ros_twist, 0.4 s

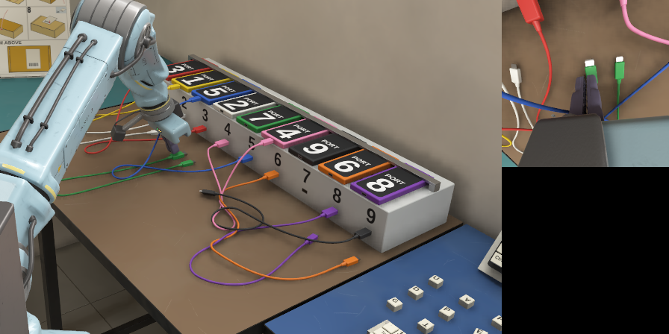R 720 -167 25, 21 -27 -94, -79 -61 0, 3. Base. Camera -579 -297 679, 88 -3 -47, 0 -100 6

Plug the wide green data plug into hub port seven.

twist: {linear: {x: 0.000, y: 0.003, z: -0.001}, angular: {x: 0.00, y: 0.00, z: 0.00}}
gripper: {position: 0.023}
cmd_vel: {linear: {x: 0.000, y: 0.000}, angular: {z: 0.000}}
